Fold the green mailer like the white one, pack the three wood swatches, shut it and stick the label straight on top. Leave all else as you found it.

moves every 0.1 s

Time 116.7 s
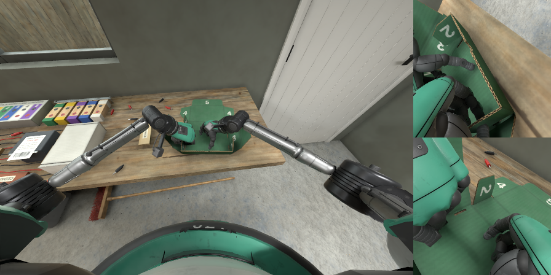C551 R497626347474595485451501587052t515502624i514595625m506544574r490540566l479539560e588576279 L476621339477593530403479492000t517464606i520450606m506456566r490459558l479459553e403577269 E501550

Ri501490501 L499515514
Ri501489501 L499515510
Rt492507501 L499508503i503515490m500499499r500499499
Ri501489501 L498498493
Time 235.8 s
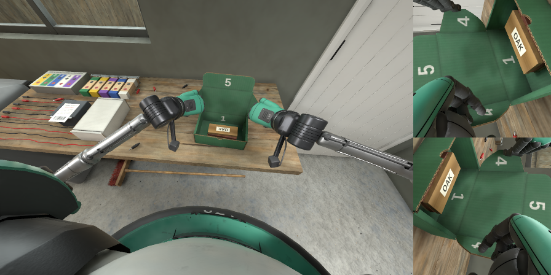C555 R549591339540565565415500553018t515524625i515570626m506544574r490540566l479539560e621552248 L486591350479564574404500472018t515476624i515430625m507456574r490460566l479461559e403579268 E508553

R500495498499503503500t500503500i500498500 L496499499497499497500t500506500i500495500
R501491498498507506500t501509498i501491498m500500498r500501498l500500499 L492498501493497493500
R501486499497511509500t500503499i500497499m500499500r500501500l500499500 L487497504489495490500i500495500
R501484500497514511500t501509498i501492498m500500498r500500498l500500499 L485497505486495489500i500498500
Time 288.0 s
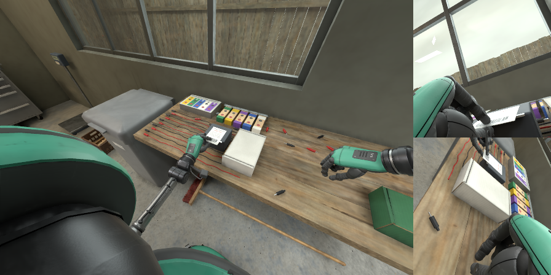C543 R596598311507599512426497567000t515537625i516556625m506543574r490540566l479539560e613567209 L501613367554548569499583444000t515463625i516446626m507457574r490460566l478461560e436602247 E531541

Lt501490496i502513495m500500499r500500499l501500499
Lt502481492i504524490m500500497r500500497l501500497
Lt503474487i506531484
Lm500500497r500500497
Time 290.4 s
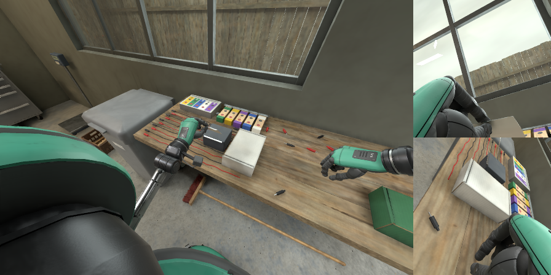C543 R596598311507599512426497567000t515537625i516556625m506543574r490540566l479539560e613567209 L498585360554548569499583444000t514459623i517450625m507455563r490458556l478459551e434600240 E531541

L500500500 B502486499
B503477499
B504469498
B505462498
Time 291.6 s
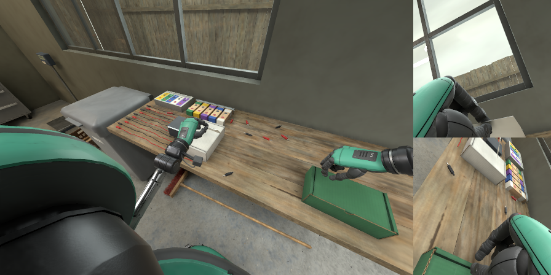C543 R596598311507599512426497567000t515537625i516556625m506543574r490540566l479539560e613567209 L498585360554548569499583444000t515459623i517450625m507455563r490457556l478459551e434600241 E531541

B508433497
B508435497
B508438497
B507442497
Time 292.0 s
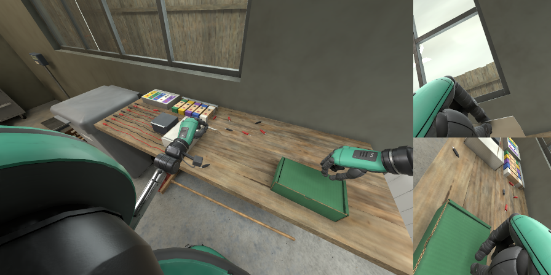C543 R596598311507599512426497567000t515537625i516556625m506543574r490540566l479539560e615567208 L498585360554548569499583444000t515459623i517450625m507455563r490457556l478459551e436600240 E531541

B507446497
B506452497
B505457498
B504464498
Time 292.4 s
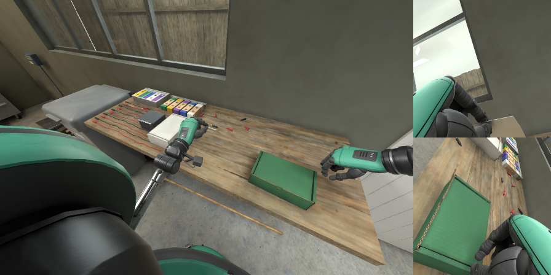C543 R596598311507599512426497567000t515537625i516556625m506543574r490540566l479539560e614567208 L498585360554548569498583444000t515459623i517450625m507455563r490457556l478459551e435600240 E531541

B503471498
B503479499
B502487500
hold
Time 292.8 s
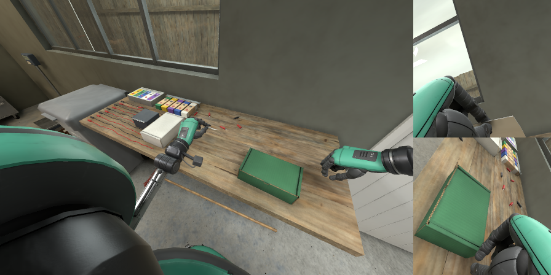C543 R596598311507599512426497567000t515537625i516556625m506543574r490540566l479539560e612567209 L498585361554548569498583444000t515459623i517450625m507455563r490457556l478459551e433600241 E531541

hold
hold
hold
Lt505485494
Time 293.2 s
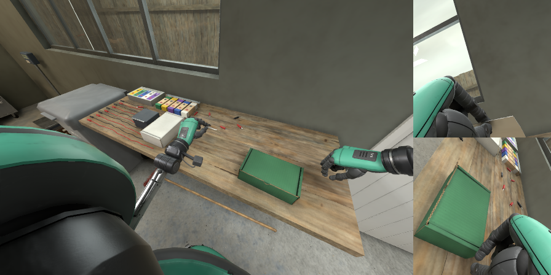C543 R596598310507599512426497567000t515537625i516556625m506543574r490540566l479539560e613567209 L498585360554548569499583444000t515459623i517450625m507455563r490457556l478459551e435600240 E531541

hold
hold
hold
hold
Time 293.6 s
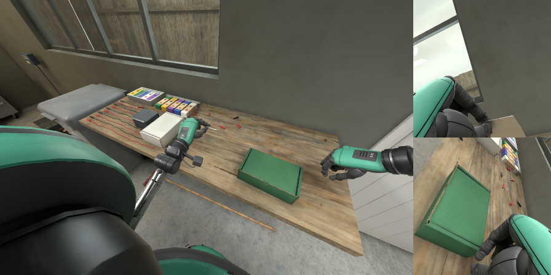C543 R596598311507599512426497567000t515537625i516556625m506543574r490540566l479539560e613567209 L498585360554548569499583444000t515459623i517450625m507455563r490457556l478459551e434600241 E531541

E490503
E464511
E431522
E404532
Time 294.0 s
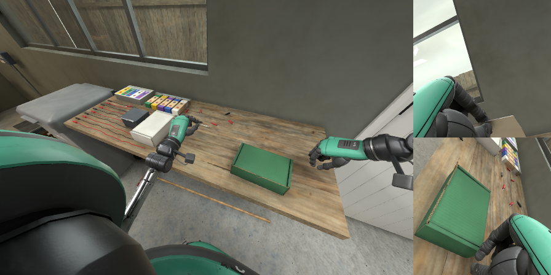C545 R587597321506599513419497559000t515537625i516556625m506543574r490540566l479539560e614566221 L484585360546548575505583444000t515459623i517450625m507455563r490457556l478459551e433599234 E525543

E396535
E410530
Lt504486494i504519491 E441519
Lt504487493i504518491
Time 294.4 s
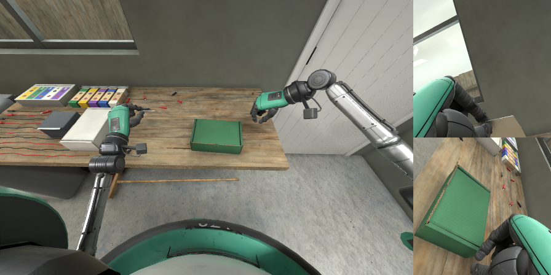C552 R550595347501599514404497527000t515537625i516556625m506543574r490540566l479539560e610564263 L439582347517548586524583449000t515459623i517450625m507455563r490457556l478459551e436597212 E505550

Lt505487494
Li504517492
Lt504487494i504516492
Li504515492
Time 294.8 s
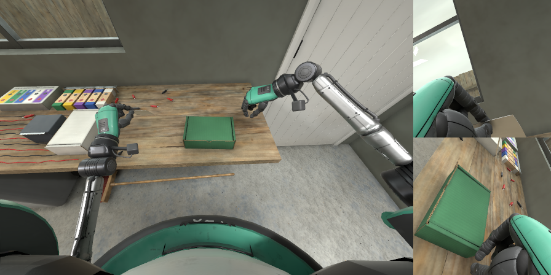C553 R542594350500599514402497520000t515537625i516556625m506543574r490540566l479539560e608563271 L431582343511548587527583451000t515460622i517450625m507455563r490457556l478459551e437596208 E501551

Lt504488494
hold
Lt504487496i504516493e494499499
Le489498499
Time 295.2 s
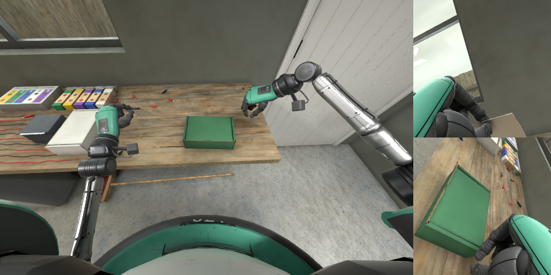C553 R542594350500599514402497520000t515537625i516556625m506543574r490540566l479539560e607563271 L431582343511548587527583451000t516460622i517450624m507455563r490457556l478459551e437596208 E501551

Li504517493e486497499
Lt504486495i504518492e487497499
Lt504487494i504517492e486497499
Lt504485495i504518492e486497499
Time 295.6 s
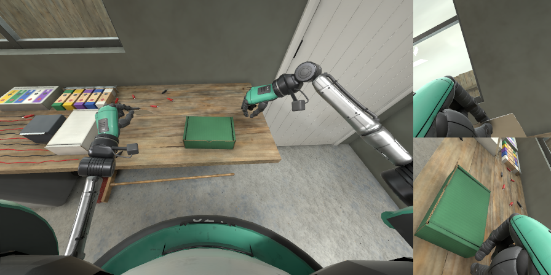C553 R542594350500599514402497520000t515537625i516556625m506543574r490540566l479539560e608563271 L432582343511548587527583451000t515460622i517450625m507455563r490457556l478459551e431595207 E501551

Lt504486495e485496499
Le484495500
Lt504485495i504519491e482494500
Le479493501
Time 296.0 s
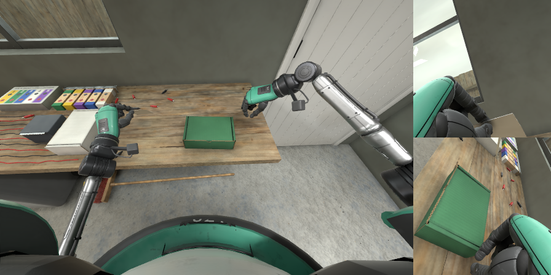C553 R542594350500599514402497520000t515537625i516556625m506543574r490540566l479539560e608563271 L432582343511548587527583451000t515460623i517450625m507455563r490457556l478459551e425593207 E501551

R499500501 L505500501e485495502
R498500503 L517500502501500500500e501502504
R498500506 L531500504502500500500e521510506
R497500508 L543500506502501500500
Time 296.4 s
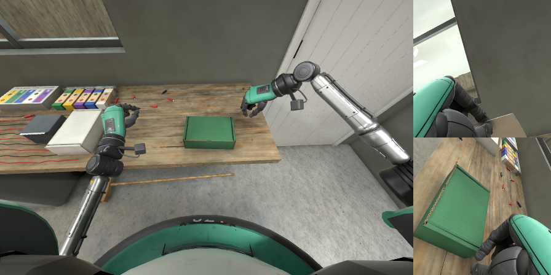C553 R541594351500599514402497520000t515537625i516556625m506543574r490540566l479539560e607564272 L436582344511547587527583451000t515460623i517450625m507455563r490457556l478459551e425594208 E501551

R496500509 L551500507502501501500e536513511
R495500509 L553500507503501501500e530510512
R496500510 L552500507503501500500e518507515
R495500510 L552500507503501500500e504506521
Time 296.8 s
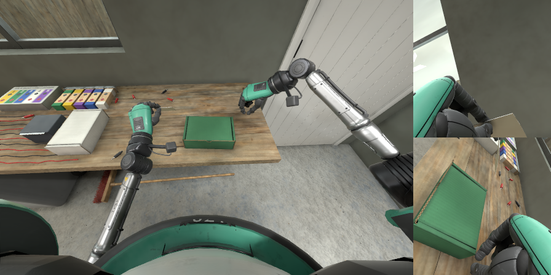C553 R539594355500599514402497520000t515537625i516556625m506543574r490540566l479539560e603564275 L458582347512544589526585455000t515460623i517450625m507455563r490457556l478459551e436598213 E501551

R496500509 L551501507503501500500t504483494i504521490e494505527
R496500507 L551501507503501501500t505482493i505522489e490505534
R498499505 L551500507503501501500t505479491i505524487e491504539
L551501507503500501500t505477490i506527485e497503541
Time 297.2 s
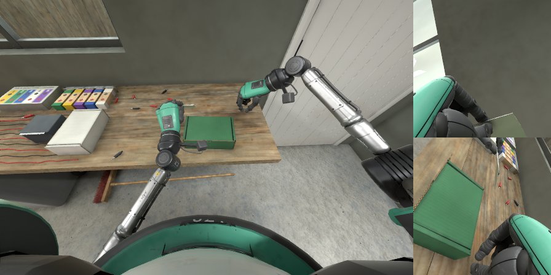C553 R538595358500599514402498520000t515537625i516556625m506543574r490540566l479539560e601564278 L479582350512540591526587458000t515459623i517450625m507455563r490457556l478459551e434600226 E501551

L551502507503500500500e505501540
L552503507502501500500e509499542
L545509506502501500500e506497541
L531520505e500496533
